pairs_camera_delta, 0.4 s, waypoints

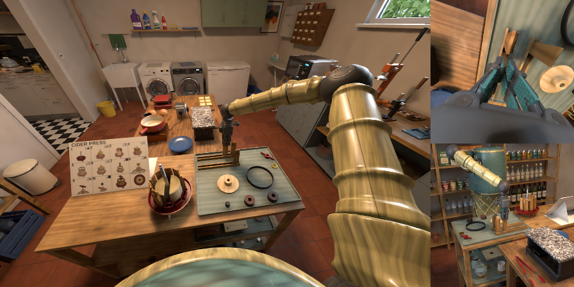R 72 -6 942, 0 76 65, 14 64 -75, 8. Base. Head -8 40. Camera 741, 0 -77 -64

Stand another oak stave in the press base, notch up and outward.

position x=-10 y=-21 z=-41 rotation rx=+0.2 ry=+0.2 rz=+0.5 grip=-8 | base forward=+0 left=+0 turn_left=-0.1 | head pan=+0.2 tilt=+0.0
